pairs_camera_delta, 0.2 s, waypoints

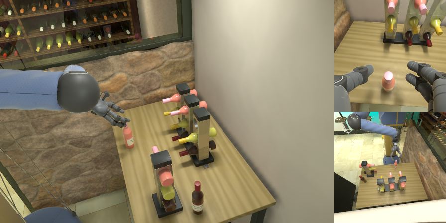R -224 25 1291, 72 37 58, 32 57 -76, 72, tips 0 -48 176, 15 46 178, -15 46 178. Base. Camera 1010, -8 -79 -61

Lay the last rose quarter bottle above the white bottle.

position x=-1 y=+6 z=+7 rotation rx=-1.6 ry=-0.5 rz=+2.0 grip=+1 thumb thumb_x=+0 thumb_y=+0 thumb_z=+0 index index_x=+0 index_y=+0 index_z=+0 middle middle_x=+0 middle_y=+0 middle_z=+0
